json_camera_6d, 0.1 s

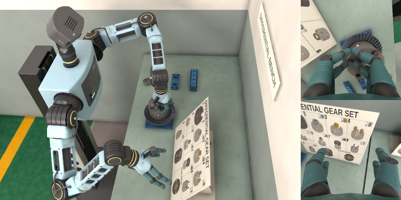R 46 255 1057, 76 36 54, 12 74 -66, 112, tips 18 -66 131, 19 65 131, -19 65 132, -19 -66 131. L 62 44 1404, 9 66 75, -86 -33 39, 0, tips 19 8 129, 19 -6 128, -19 -12 130, -19 12 131. Base. Camera 1223, -8 -66 -75
{"right": {"position": [0.046, 0.255, 1.057], "rotation": [0.635, -0.572, -0.519, 0.124, 0.739, -0.662], "gripper": 0.112, "thumb": [0.018, -0.066, 0.131], "index": [0.019, 0.065, 0.131], "middle": [-0.019, 0.065, 0.132], "ring": [-0.019, -0.066, 0.131]}, "left": {"position": [0.062, 0.044, 1.404], "rotation": [-0.508, 0.675, -0.535, -0.857, -0.334, 0.393], "gripper": 0.000, "thumb": [0.019, 0.008, 0.129], "index": [0.019, -0.006, 0.128], "middle": [-0.019, -0.012, 0.130], "ring": [-0.019, 0.012, 0.131]}, "base": [0.000, 0.000, 0.000]}

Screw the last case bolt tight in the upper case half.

{"right": {"position": [0.046, 0.255, 1.057], "rotation": [0.634, -0.573, -0.520, 0.124, 0.739, -0.663], "gripper": 0.111, "thumb": [0.018, -0.066, 0.131], "index": [0.019, 0.065, 0.131], "middle": [-0.019, 0.065, 0.132], "ring": [-0.019, -0.066, 0.131]}, "left": {"position": [0.054, 0.038, 1.410], "rotation": [-0.911, 0.355, -0.209, -0.403, -0.664, 0.630], "gripper": 0.000, "thumb": [0.019, 0.004, 0.127], "index": [0.019, 0.001, 0.125], "middle": [-0.019, 0.001, 0.124], "ring": [-0.019, -0.001, 0.125]}, "base": [0.000, 0.000, 0.000]}
